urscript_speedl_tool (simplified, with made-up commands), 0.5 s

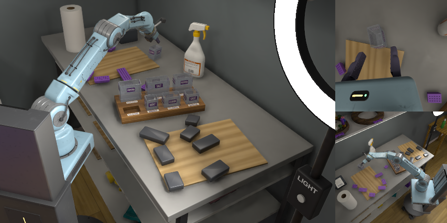R -33 786 1736, 37 77 51, 78 4 -62, 61. Base. Camera 936, 2 59 81, 100 -3 0

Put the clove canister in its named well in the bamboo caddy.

speedl(in_tool([-0.005, -0.042, 0.092, 0.05, 0.00, -0.05]), a=5)
rq_move(36)
set_base([0.000, 0.000, 0.000])
